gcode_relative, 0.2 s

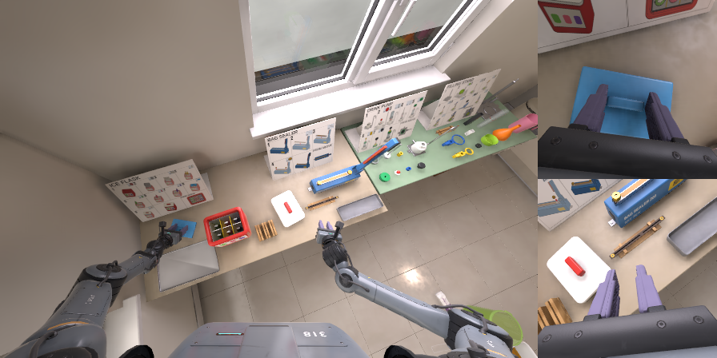R 323 -260 208, 63 -11 -77, -17 -99 0, 26. L 328 495 35, 56 -8 -82, -15 -99 0, 53. Base. Head 0 69. Camera 216 0 1073, 36 0 -93, 0 -100 0

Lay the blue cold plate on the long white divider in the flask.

T2 G91 G1 X0.0 Y0.0 Z0.0 A0.0 B0.0 C0.0 S39.5
